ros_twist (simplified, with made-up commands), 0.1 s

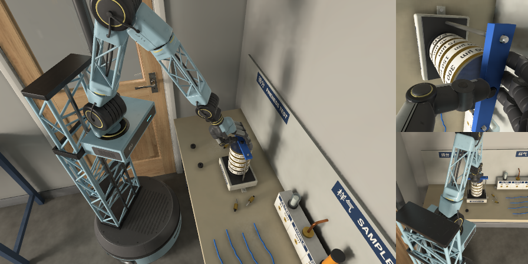R 610 117 230, 39 19 -90, 79 43 44, 19, tips 0 22 149, 30 65 179, 0 65 179, -30 64 180. Base. Camera 689 -664 1093, -21 67 -71, 96 28 -2

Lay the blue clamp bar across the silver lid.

twist: {linear: {x: 0.001, y: -0.002, z: -0.021}, angular: {x: 0.00, y: 0.00, z: 0.00}}
gripper: {position: 0.005}
thumb: {thumb_x: 0.000, thumb_y: 0.000, thumb_z: 0.000}
index: {index_x: 0.000, index_y: 0.000, index_z: 0.000}
middle: {middle_x: 0.000, middle_y: 0.000, middle_z: 0.000}
ring: {ring_x: 0.000, ring_y: 0.000, ring_z: 0.000}
cmd_vel: {linear: {x: 0.000, y: 0.000}, angular: {z: 0.00}}
